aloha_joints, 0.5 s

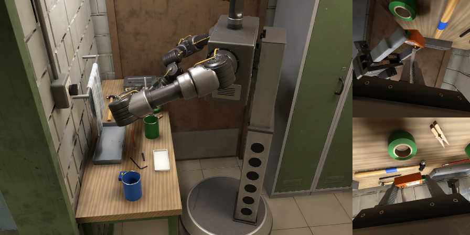R joints 55 29 -80 125 -54 -67 118, 482 -60 84, 64 36 -68, -49 87 0, 69. L joints 70 27 -103 96 -4 15 63, 496 -66 135, -1 -96 -29, 100 -1 0, 7. Torso joints 757. Base. Camera -58 1333 971, 22 -80 -56, -97 -26 -1
[1.215, 0.465, -1.797, 1.671, -0.069, 0.257, 1.104, 0.07, 0.952, 0.514, -1.396, 2.182, -0.940, -1.168, 2.060, 0.63, 0.757, 0.000, 0.000, 0.000]

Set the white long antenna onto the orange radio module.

[1.212, 0.464, -1.797, 1.667, -0.068, 0.261, 1.102, 0.19, 0.952, 0.515, -1.396, 2.184, -0.938, -1.171, 2.058, 0.54, 0.757, 0.000, 0.000, -0.001]
